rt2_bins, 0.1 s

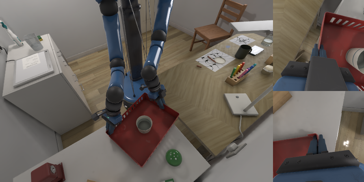R 676 -491 805, 22 -41 -88, -90 -43 -3, 8. L 672 -167 803, 42 17 -89, 41 -91 2, 7. Camera 985 -426 1434, -60 21 -77, 42 90 -8

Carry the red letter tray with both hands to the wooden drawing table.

0 127 132 134 128 128 128 255 127 133 135 128 128 128 255
